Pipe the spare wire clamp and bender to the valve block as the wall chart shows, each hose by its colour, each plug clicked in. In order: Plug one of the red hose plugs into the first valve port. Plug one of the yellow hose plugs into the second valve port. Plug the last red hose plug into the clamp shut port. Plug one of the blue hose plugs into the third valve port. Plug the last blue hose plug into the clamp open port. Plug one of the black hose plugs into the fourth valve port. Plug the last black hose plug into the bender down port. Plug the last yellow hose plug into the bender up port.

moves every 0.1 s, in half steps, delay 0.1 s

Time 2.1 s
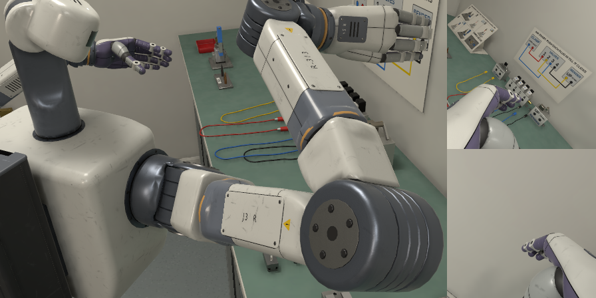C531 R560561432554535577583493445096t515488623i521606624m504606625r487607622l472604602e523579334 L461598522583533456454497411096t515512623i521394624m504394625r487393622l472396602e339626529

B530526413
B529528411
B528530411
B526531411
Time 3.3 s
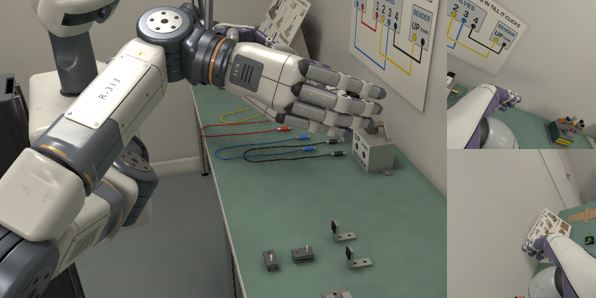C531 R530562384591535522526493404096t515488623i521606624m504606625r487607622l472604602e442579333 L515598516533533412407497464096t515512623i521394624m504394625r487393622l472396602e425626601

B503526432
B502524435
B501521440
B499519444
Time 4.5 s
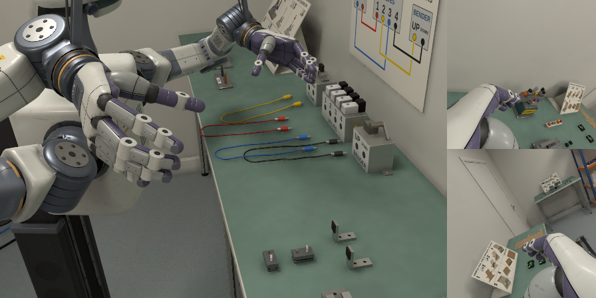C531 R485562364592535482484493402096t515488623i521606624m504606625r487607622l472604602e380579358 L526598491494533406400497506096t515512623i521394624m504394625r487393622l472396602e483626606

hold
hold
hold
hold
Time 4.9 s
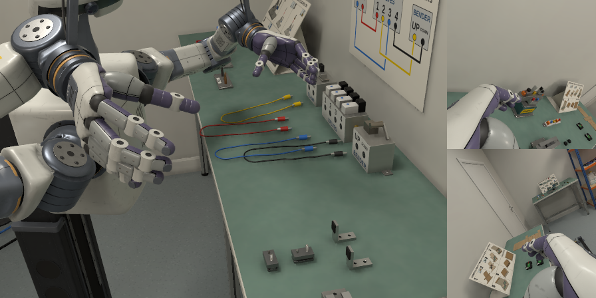C531 R484562364592535482483493402096t515488623i521606624m504606625r487607622l472604602e379578358 L526598491493533406400497506096t515512623i521394624m504394625r487393622l472396602e484626605

hold
hold
Lm500501500
Li498500500m500515500r500508501l500501501
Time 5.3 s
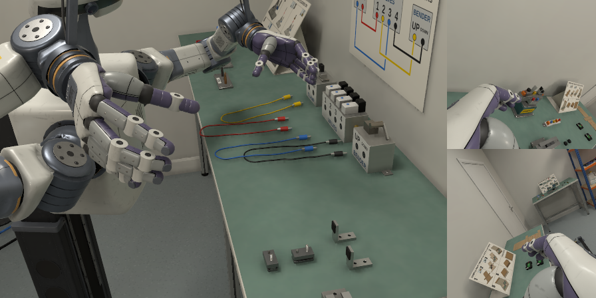C531 R484562364592535482483493402096t515488623i521606624m504606625r487607622l472604602e379578358 L526598491493533406400497506096t515512623i521394624m504394625r487393622l472396602e484626605

Li496500500m500547485r500538496l502520507
Li495500500m501555465r502563471l505552498
Lm502541453r502553450l507562471
Li498500500m502517464r502526452l505541452
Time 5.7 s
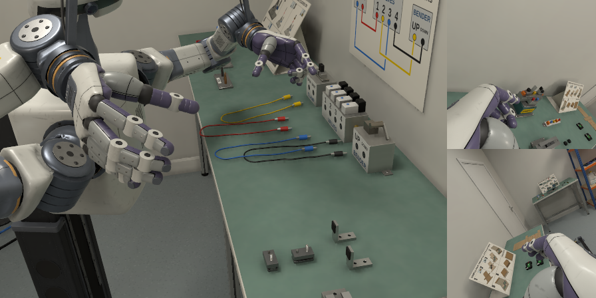C531 R484562364592535482483493402096t515488623i521606624m504606625r487607622l472604602e379578358 L526598491493533406400497506076t515512623i517395624m505447601r488447606l475435607e484626605

Lm501505483r501505473l502514462
Lm501502495l500500483
hold
L502502506500498500500t500489501i500511501r500499499l501499498
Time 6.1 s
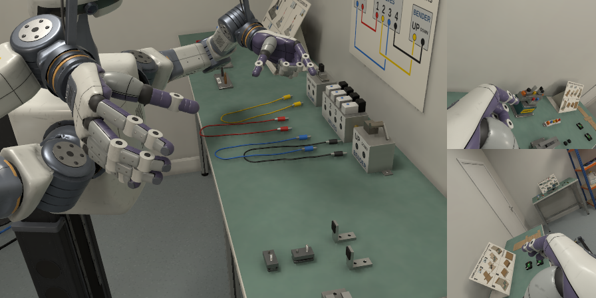C531 R484562364592535482483493402096t515488623i521606624m504606625r487607622l472604602e379578358 L526598491493533406400497506072t515512623i515395624m506457575r490460567l478462561e484626606

L505506515502494501500r500499499
L512514532506486505500t500487500i500513500
L518524551509478510500t500490496i499513489l500500499
L525530568512472511500t500488490i500514484
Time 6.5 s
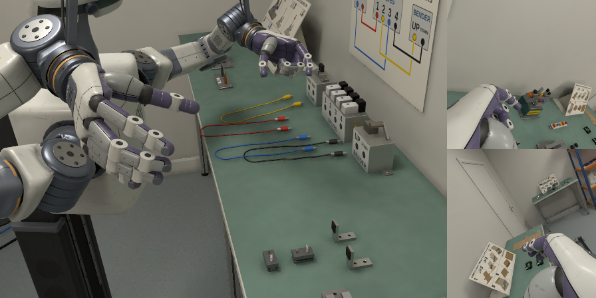C531 R484562364592535482483493402096t515488623i521606624m504606625r487607622l472604602e379579358 L529601497500537407400493497047t515497623i515412623m507457575r490460566l479461560e479623609

L528534579514468512500t501488484i501511485
L529536583517464514500t501490486i502510492
L529536581517464514500t501489491i502510497
L529538581516464512500t501490497i501506499
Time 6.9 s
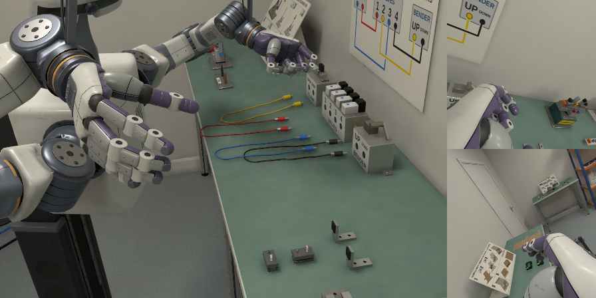C531 R484562364592535482483493402096t515488623i521606624m504606625r487607622l472604602e379579358 L536609514518547414405486472025t517482607i517428608m507457575r490460566l479461560e467617615

L525540582514464512500t500495499i500505500
L518542587515464514500i500504500
L512544588515464514500i500503500
L506548590517466514500t500498500
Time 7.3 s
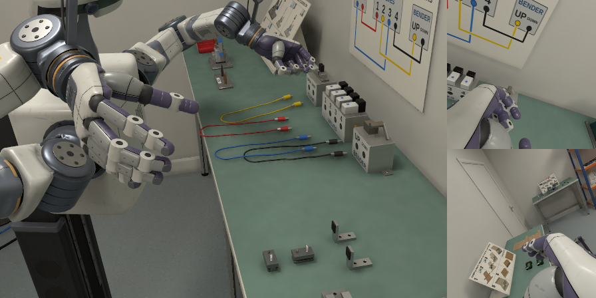C531 R484562364592535482483493402096t515488623i521606624m504606625r487607622l472604602e379579358 L540617529532556424415482451017t517477606i517433608m507457575r490460566l479461560e459613618

L501550592517464514500t501496500
L496550589516464512500
L490552591516464512500t500498499i500504499m500500499r500500499
L484554593515464514500t500499500i500500501m499500500r500501500
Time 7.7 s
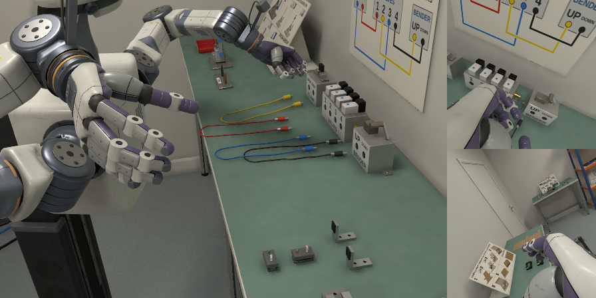C531 R484562364592535482483493402096t515488623i521606624m504606625r487607622l472604602e379579358 L541627549544567440432482429013t517474606i517434608m507457575r490460566l479461560e448605620

L480556592515466514500t500498499i500503499m500500499r500500499l500500499e456468499
L476558593515466514500t500499500i500498500m500499500r500500501l501500500
L474558592514466512500t500500501
L472560592514466512500m500500501l500500501
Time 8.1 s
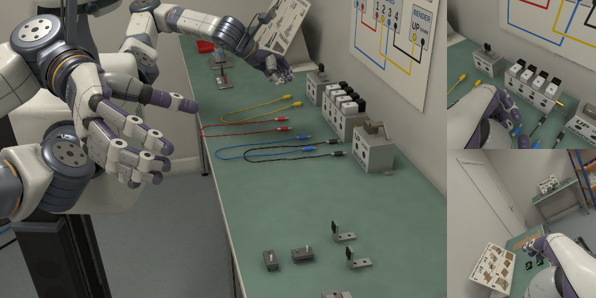C531 R484562364592535482483493402096t515488623i521606624m504606625r487607622l472604602e379579358 L537639569549577459453484413011t517472606i518435607m506456574r490460566l479461559e438597619

L471558590516468512500
L473558590516466512500
L476560585515466514500r500500499
L478564580514468512500
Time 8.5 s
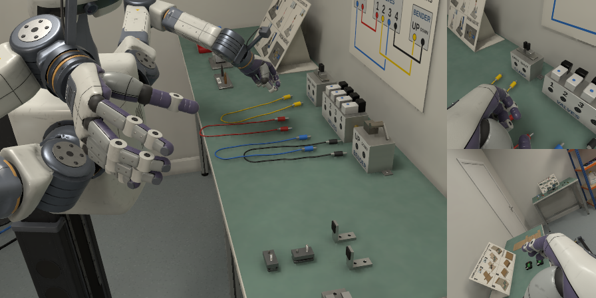C531 R484562364592535482483493402096t515488623i521606624m504606625r487607622l472604602e379579358 L531653590549585482479491403012t517472607i518433607m506457575r490460567l478461560e434591618

L481570575512472511500
L486578565511476509500
L493584552509480508500
L498576536506486506500
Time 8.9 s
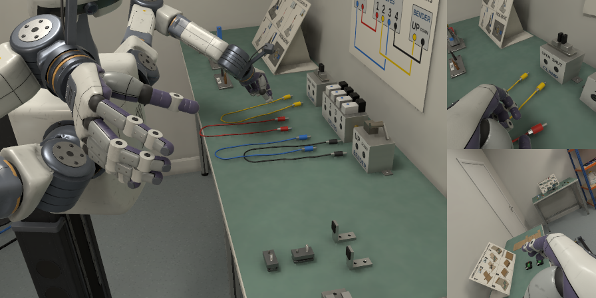C531 R484562364592535482483493402096t515488623i521606624m504606625r487607622l472604602e379579358 L528669604545589496496498400013t517473607i518433607m506457575r490460566l478461560e439594619

L499554523505490503500
L500528513502494501500
L499510504
hold
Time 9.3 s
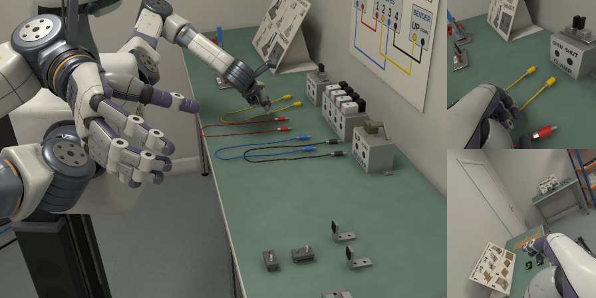C531 R484562364592535482483493402096t515488623i521606624m504606625r487607622l472604602e379578358 L528676608544590500501500400013t517473607i518433607m506457575r490460566l478461560e442598619

hold
hold
L508508500501500504500
L516518499500498506500
L529532500499498511500
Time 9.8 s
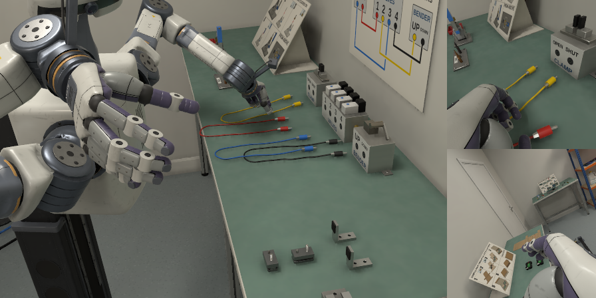C531 R484562364592535482483493402096t515488623i521606624m504606625r487607622l472604602e379578358 L528677608543590501501500400013t517473607i518433607m506457575r490460566l478461560e443599619

L538542501500498513500
L534542500501498510500
L521534500
L508526500501500502500
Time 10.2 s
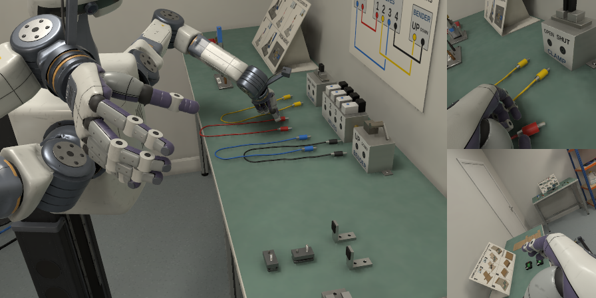C531 R484562364592535482483493402096t515488623i521606624m504606625r487607622l472604602e379578358 L535686608536593501503500400013t517473607i518433607m506457575r490460566l478461560e452610619

L500520500
L498512501
hold
hold
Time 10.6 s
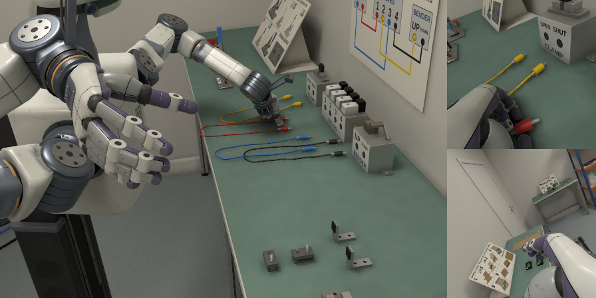C531 R484562364592535482483493402096t515488623i521606624m504606625r487607622l472604602e379578358 L535688607536593501503500400012t518472606i518433607m506457575r490460566l478461560e453611619

hold
Lt499495500i500504500
hold
Li500504500
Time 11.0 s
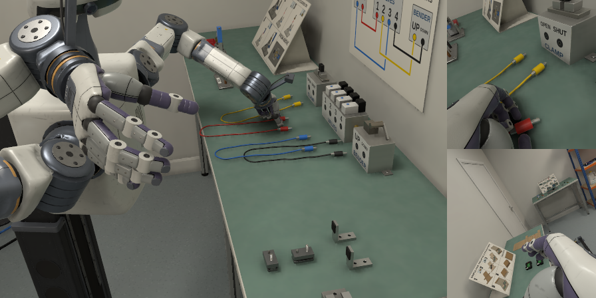C531 R484562364592535482483493402096t515488623i521606624m504606625r487607622l472604602e379578358 L535688607536593501503500400011t518472606i518435607m506457575r490460566l478461560e453611619

Li501505500
hold
Lt500501500i501505500
Lt499502500i500505500
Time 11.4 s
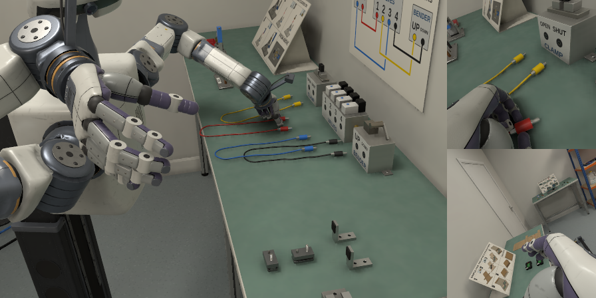C531 R484562364592535482483493402096t515488623i521606624m504606625r487607622l472604602e379578358 L535688607536593501503500400006t518469606i518440607m506457575r490460566l478461560e453612619

hold
L500496500i500505500
L499484498500498500500t500496499i501503498m500500499l500500499
L508460498t501487495i502510493m500500497r500500498l501500497
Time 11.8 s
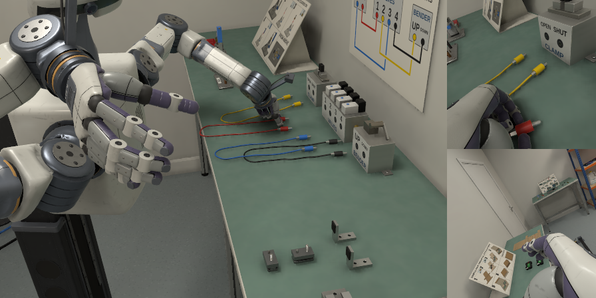C531 R484562364592535482483493402096t515488623i521606624m504606625r487607622l472604602e379579358 L535688608535593501503500400006t517471606i519444608m506457575r490460566l478461560e452611619

L522444496501496498500t502483493i503512491r500500497
L552454493500490494500t501490496i502509495m500500497r500500497l501499497
L580482488500486492500t501492496m500500497r500500497l501500497
L592500487500486494500m500500497r500500497l501500498
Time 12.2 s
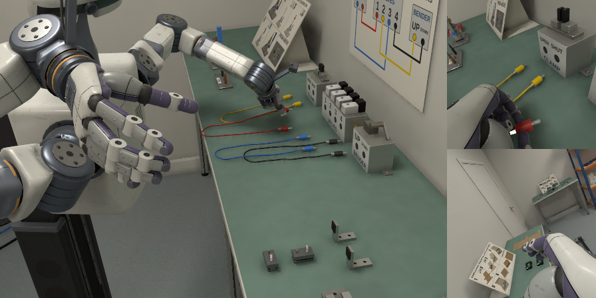C531 R484562364592535482483493402096t515488623i521606624m504606625r487607622l472604602e379578358 L542679607538592503508500400002t518467606i519443607m507457571r490460563l479460557e458617618

L584506487502490493500m500500497r500500497l500500498
L558504491503492495500t500494496m500500497r500500497l500500498
L532502495t500493496i501510494m500500497l500500498
L514500498499498498500t500494496m500500497r500499497l500499498
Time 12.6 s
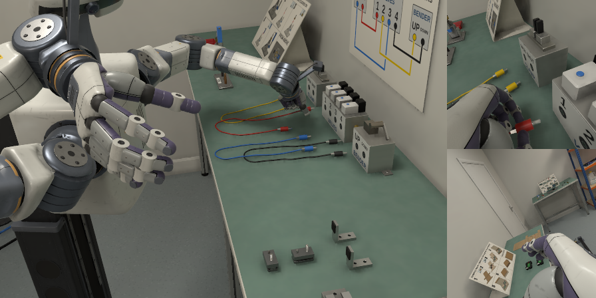C531 R484562364592535482483493402096t515488623i521606624m504606625r487607622l472604602e379578358 L557680604541591506515500401002t518467606i519443608m507457567r490460559l479461554e468628613

L506500500t501494496m500500497
Li502509494m500499498l500499499
Lm500499498r499499499l500499499
hold
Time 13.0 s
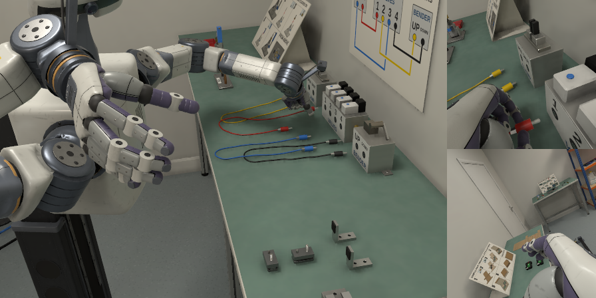C531 R484562364592535482483493402096t515488623i521606624m504606625r487607622l472604602e379578358 L558680604541591506515500401002t518467606i518443608m507456564r490459557l479459552e469628613

L504500501501500502500
L516500504500500506500m500499500r500498499l500499499
L525500505498500509500
L531500505498500509500
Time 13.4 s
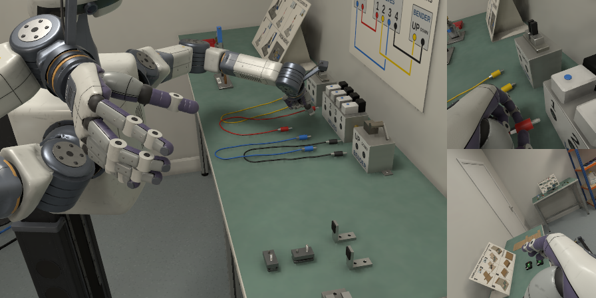C531 R484562364592535482483493402096t515488623i521606624m504606625r487607622l472604602e379578358 L560680605539592506515500401003t518467606i518443607m507455563r490458556l478458551e471630611

L528498504500500506500
L524498503
L517500501
L513500502500500500500
